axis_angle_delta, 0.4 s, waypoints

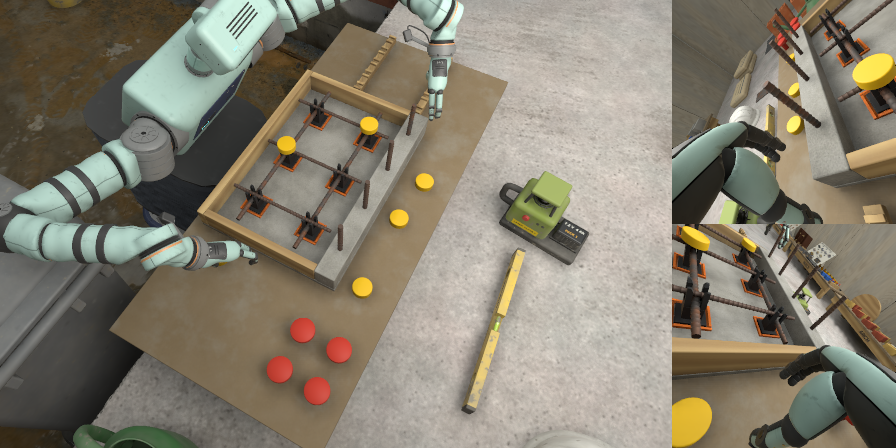R 455 -337 284, -7 9 -99, 77 63 0, 61, tips 13 4 105, 18 77 106, 3 79 105. L 657 245 312, 5 3 -100, -47 88 1, 71, tips 13 2 105, 17 -85 105, 3 -78 105. Base. Camera 843 -592 1217, -22 41 -88, 88 48 0

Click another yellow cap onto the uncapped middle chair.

right position: -6.2 1.6 -3.8; rotation: 0.64 0.58 0.50 10.8; gripper: 6.6; thumb: 0.0 -0.4 -0.1; index: 0.0 0.2 -0.1; middle: 0.0 0.0 0.0
left position: 3.6 -7.6 -3.6; rotation: 0.03 -0.13 -0.99 21.3; gripper: 6.8; thumb: 0.0 -0.2 0.0; index: 0.0 0.4 0.0; middle: 0.0 -0.1 0.0
base: 0.0 0.0 0.0
